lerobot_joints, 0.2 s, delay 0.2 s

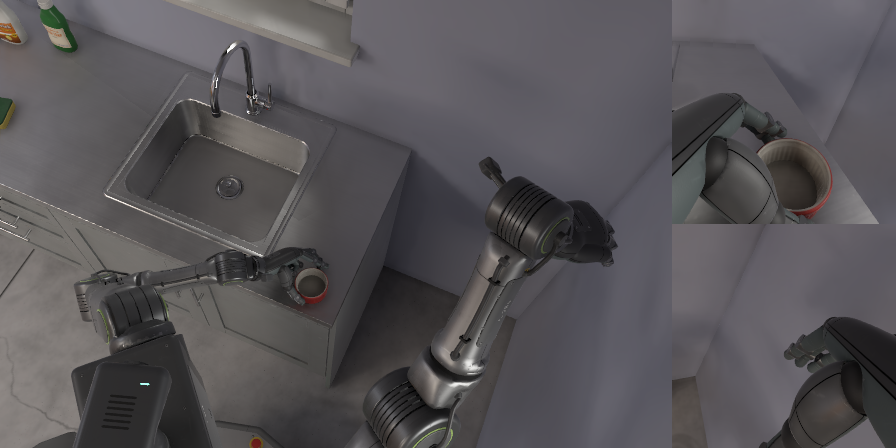R joints 125 9 30 14 -114 25, 701 24 1712, 0 0 -100, 100 0 0, 114, tips 18 -13 147, 25 124 148, 5 125 149, -15 125 145, -33 123 122. L joints -20 33 125 20 -47 71, 464 389 944, 44 -52 -73, -77 -64 0, 98, tips 18 -1 148, 28 -120 150, 8 -113 149, -12 -48 79, -25 -46 70. Torso joints 886. Camera 237 -224 2580, 19 41 -89, 93 -37 3
{"right_j1.pos": 124.9, "right_j2.pos": 9.1, "right_j3.pos": 29.9, "right_j4.pos": 14.3, "right_j5.pos": -114.0, "right_j6.pos": 24.7, "right_grip.pos": 100, "right_thumb_x.pos": 17.7, "right_thumb_y.pos": -12.7, "right_thumb_z.pos": 147.0, "right_index_x.pos": 25.1, "right_index_y.pos": 124.1, "right_index_z.pos": 148.4, "right_middle_x.pos": 4.7, "right_middle_y.pos": 124.6, "right_middle_z.pos": 149.1, "right_ring_x.pos": -14.9, "right_ring_y.pos": 125.1, "right_ring_z.pos": 144.7, "right_little_x.pos": -33.4, "right_little_y.pos": 122.9, "right_little_z.pos": 122.4, "left_j1.pos": -20.3, "left_j2.pos": 32.7, "left_j3.pos": 125.5, "left_j4.pos": 20.1, "left_j5.pos": -47.5, "left_j6.pos": 71.4, "left_grip.pos": 86, "left_thumb_x.pos": 18.0, "left_thumb_y.pos": -0.8, "left_thumb_z.pos": 148.0, "left_index_x.pos": 27.9, "left_index_y.pos": -119.6, "left_index_z.pos": 149.9, "left_middle_x.pos": 7.7, "left_middle_y.pos": -113.0, "left_middle_z.pos": 149.0, "left_ring_x.pos": -11.6, "left_ring_y.pos": -47.9, "left_ring_z.pos": 78.5, "left_little_x.pos": -25.2, "left_little_y.pos": -46.5, "left_little_z.pos": 70.5, "t1.pos": 885.9}

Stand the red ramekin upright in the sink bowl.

{"right_j1.pos": 124.9, "right_j2.pos": 9.1, "right_j3.pos": 29.9, "right_j4.pos": 14.3, "right_j5.pos": -113.9, "right_j6.pos": 24.7, "right_grip.pos": 100, "right_thumb_x.pos": 17.7, "right_thumb_y.pos": -12.6, "right_thumb_z.pos": 147.0, "right_index_x.pos": 25.1, "right_index_y.pos": 124.1, "right_index_z.pos": 148.4, "right_middle_x.pos": 4.7, "right_middle_y.pos": 124.6, "right_middle_z.pos": 149.1, "right_ring_x.pos": -14.9, "right_ring_y.pos": 125.1, "right_ring_z.pos": 144.7, "right_little_x.pos": -33.4, "right_little_y.pos": 122.9, "right_little_z.pos": 122.4, "left_j1.pos": -20.3, "left_j2.pos": 32.7, "left_j3.pos": 125.5, "left_j4.pos": 20.1, "left_j5.pos": -47.5, "left_j6.pos": 71.4, "left_grip.pos": 82, "left_thumb_x.pos": 18.0, "left_thumb_y.pos": -1.8, "left_thumb_z.pos": 148.0, "left_index_x.pos": 28.0, "left_index_y.pos": -122.8, "left_index_z.pos": 149.4, "left_middle_x.pos": 7.7, "left_middle_y.pos": -104.8, "left_middle_z.pos": 148.9, "left_ring_x.pos": -11.7, "left_ring_y.pos": -47.8, "left_ring_z.pos": 78.6, "left_little_x.pos": -24.9, "left_little_y.pos": -46.4, "left_little_z.pos": 70.4, "t1.pos": 885.9}
